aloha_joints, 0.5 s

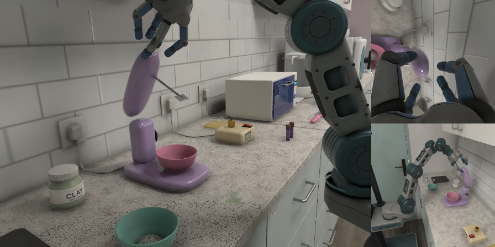R joints 26 -52 14 43 55 65 10, 702 1 388, 77 0 -63, 45 -71 55, 69, tips 0 -62 158, 26 0 157, 0 26 158, -62 0 157. Torso joints 538. Camera 153 577 366, 59 -76 -26, -80 -60 -5
[0.445, -0.899, 0.246, 0.750, 0.962, 1.141, 0.167, 0.43, 0.000, -0.062, 0.158, 0.026, 0.000, 0.157, 0.000, 0.026, 0.158, -0.062, 0.000, 0.157, 0.538]

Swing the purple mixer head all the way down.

[0.651, -1.114, 0.405, 0.661, 0.925, 1.142, 0.233, 0.43, 0.000, -0.062, 0.158, 0.026, 0.000, 0.158, 0.000, 0.026, 0.158, -0.062, 0.000, 0.157, 0.539]
